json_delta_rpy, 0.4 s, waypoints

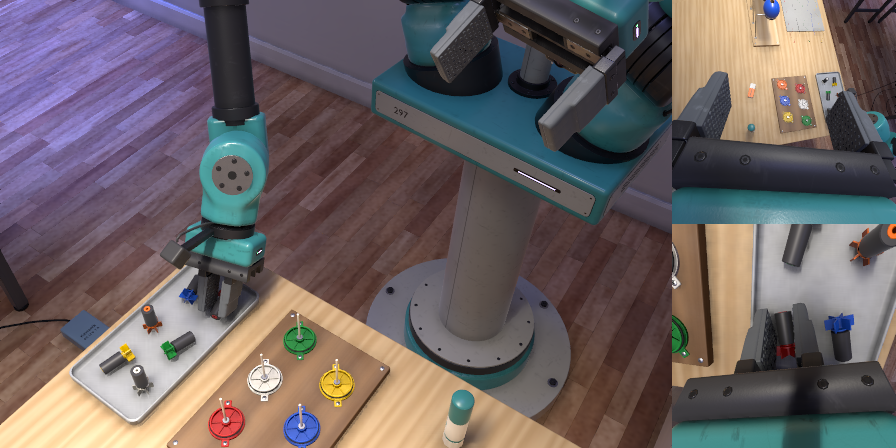R 694 -66 27, 47 18 -87, 35 -94 0, 20. L 617 242 473, 85 -16 -51, -17 -98 3, 94. Camera 1012 425 769, -52 -45 -72, -66 76 0

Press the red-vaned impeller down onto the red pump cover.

{"right": {"position": {"x": 0.3, "y": 0.4, "z": 4.5}, "rotation": {"roll": 0.2, "pitch": -0.2, "yaw": -0.5}, "grip": 0.00}}
